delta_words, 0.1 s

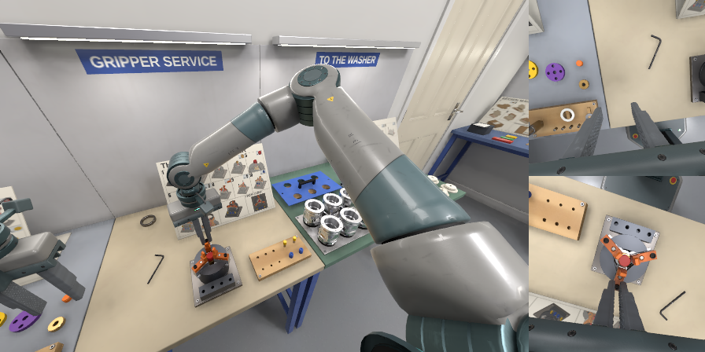R -185 482 350, 0 100 0, -83 0 -55, 9. L -434 426 159, 0 100 0, 91 0 41, 54. Base. Camera 587, 0 57 82, 100 0 0

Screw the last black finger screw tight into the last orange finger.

R away 1 cw 11 close 9 L right 0 tipaway 0 B500500500
